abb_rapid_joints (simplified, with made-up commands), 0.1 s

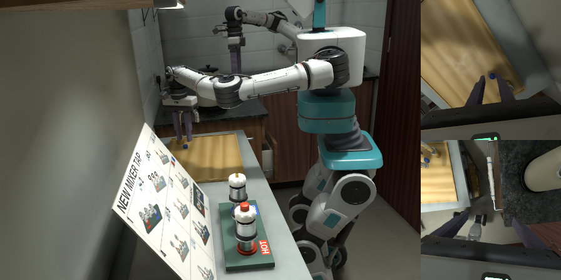R joints 121 53 -97 109 -67 101 -123, 400 -241 1070, 0 0 -100, 0 -100 0, 128. L joints 82 16 -76 63 78 -96 122, 573 110 895, 0 0 -100, 97 -23 0, 33. Torso joints 340. Base. Camera 188 1274 1367, 22 -90 -37, -98 -20 -9
T_ROB_R: MoveAbsJ [120.5,53.0,-96.8,109.1,-66.8,100.7,-122.8], v10, fine, tool0;
T_ROB_R: g_MoveTo 128.0;
T_ROB_L: MoveAbsJ [81.6,16.3,-76.3,63.3,77.9,-96.5,121.8], v10, fine, tool0;
T_ROB_L: g_MoveTo 33.4;
Set_torso [340.2];
Set_base [0.0,0.0,0.0];

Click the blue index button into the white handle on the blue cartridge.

T_ROB_L: MoveAbsJ [81.0,15.1,-76.3,61.8,77.1,-95.4,123.1], v100, fine, tool0;
Set_base [-0.2,0.0,0.0];
